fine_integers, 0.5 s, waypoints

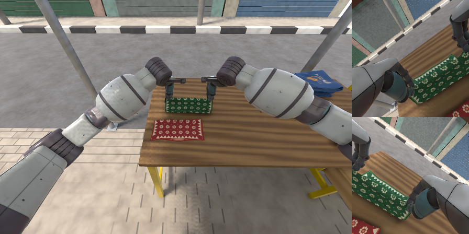R 794 -190 920, -1 0 -100, 100 -3 -1, 0, tips 21 55 151, 29 70 154, 6 67 153. L 809 38 914, 0 1 -100, -100 8 0, 0, tips 22 -53 151, 30 -70 153, 6 -67 152. Base. Head 0 48. Camera 206 0 1415, 67 0 -74, 0 -100 0
79389,-18988,91982,-22445,-21845,160,0,2150,5453,15054,2878,7035,15367,575,6651,15266,80867,3832,91399,-21205,23078,32,0,2234,-5287,15091,3016,-6954,15341,634,-6672,15217,0,0,0,5,8395

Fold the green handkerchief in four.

77541,-18919,90890,-22584,-21789,62,0,2453,7243,14257,2902,5580,14793,617,6170,15040,79182,4394,90113,-21203,23082,-58,16,2458,-7136,14368,2929,-5449,14727,656,-6270,15010,-5,12,3,-20,8400
